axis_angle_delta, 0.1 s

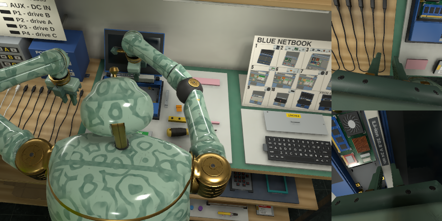R 626 45 911, 14 -1 -99, 99 1 14, 22. L 422 272 957, 2 -1 -100, -18 -98 1, 29. Base. Camera -246 -124 1842, 60 3 -80, 8 -100 3

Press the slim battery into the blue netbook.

right position: 0.0 0.3 -0.3; rotation: -0.93 0.36 0.08 0.1; gripper: 0.0
left position: 0.0 0.0 0.0
base: 0.0 0.0 0.0
